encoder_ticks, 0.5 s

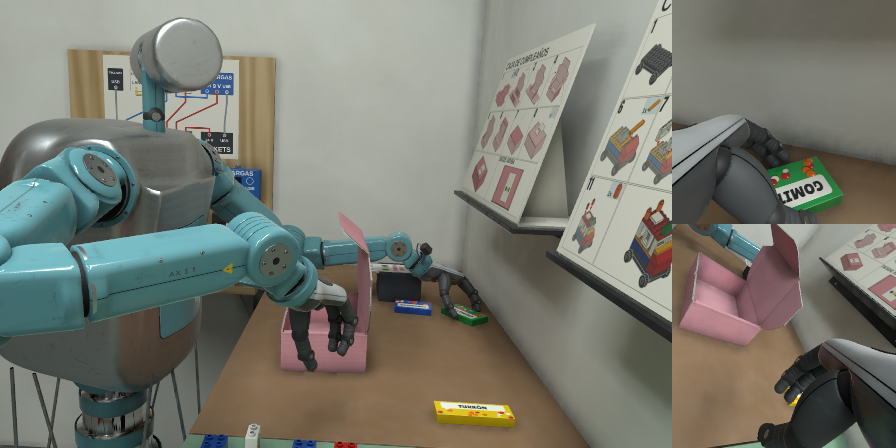R joints 50 79 -42 127 93 -47 -16, 434 -238 137, 10 14 -98, 56 81 18, 36, tips 15 21 124, 21 72 125, 4 72 125. L joints 48 23 -13 65 27 -47 53, 722 319 20, 40 -50 -77, -78 -63 0, 62, tips 15 -9 124, 21 -85 125, 4 -88 125. Torso joints 247. Base. Camera 497 -921 450, -8 98 -19, 100 9 4
2615,2946,1567,3493,3108,1509,1870,36,15,21,124,21,72,125,4,72,125,2589,2310,1905,2791,2352,1509,2656,62,15,-9,124,21,-85,125,4,-88,125,247,0,0,2048

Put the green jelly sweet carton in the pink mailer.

2616,2945,1567,3493,3108,1508,1871,36,15,21,124,21,72,125,4,73,125,2590,2309,1904,2788,2354,1507,2656,36,16,-29,123,21,-71,125,5,-79,125,246,0,0,2048
